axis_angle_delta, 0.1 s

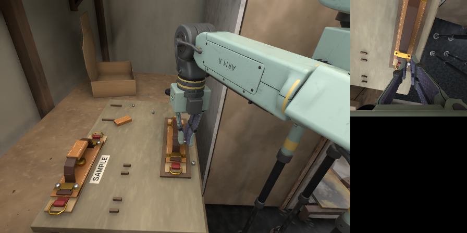R 561 -57 111, 0 0 -100, -100 -6 0, 9. Base. Camera 684 340 436, -19 -82 -53, -98 19 6

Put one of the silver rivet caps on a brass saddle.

position: 0.0 0.0 -1.9; rotation: -0.88 0.47 -0.07 0.1; gripper: 0.0
base: 0.0 0.0 0.0
